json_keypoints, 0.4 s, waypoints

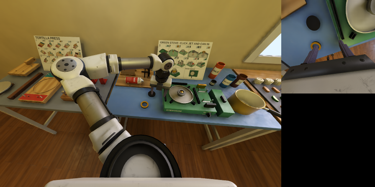R 631 -112 110, 0 -1 -100, -27 -96 1, 68. Base. Head 0 50. Camera 247 0 567, 64 0 -77, 0 -100 0
{"arm": {"points": [630.9, -109.9, 230.0, 643.0, -69.3, 109.5, 619.7, -154.0, 110.6]}, "base": [0.0, 0.0, 0.000], "head": [0.001, 0.872]}

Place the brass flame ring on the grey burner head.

{"arm": {"points": [611.6, -27.7, 177.6, 616.7, 15.1, 57.3, 607.9, -72.3, 57.9]}}
